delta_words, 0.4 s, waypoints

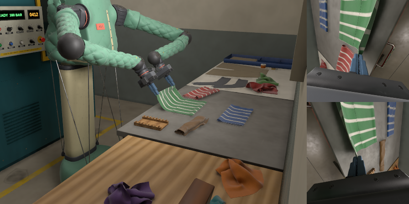R 27 499 1633, 56 78 -29, 70 -62 -35, 2. L 134 499 1844, 59 78 -20, -70 62 36, 2. Base. Camera 1393, 1 32 95, 100 -2 0

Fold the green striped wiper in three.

R right 25 up 17 near 12 tipaway 6 tipleft 12 close 1 L right 26 up 18 near 13 tipaway 6 tipleft 11 open 1 B500500500
